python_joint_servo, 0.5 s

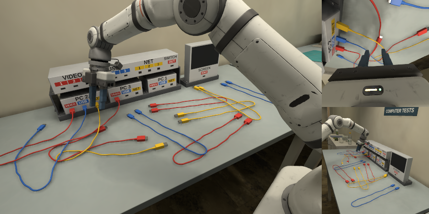R joints -10 48 62 22 74 -106, 705 202 98, -12 35 -93, -94 -33 -1, 36. Torso joints 404. Camera 141 381 412, 65 -55 -53, -67 -74 -5
arm.servo_j([-0.183, 0.832, 1.086, 0.387, 1.299, -1.848])
arm.gripper.move(0.036)
torso.move(0.404)

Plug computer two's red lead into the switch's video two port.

arm.servo_j([-0.210, 0.883, 1.055, 0.333, 1.339, -2.048])
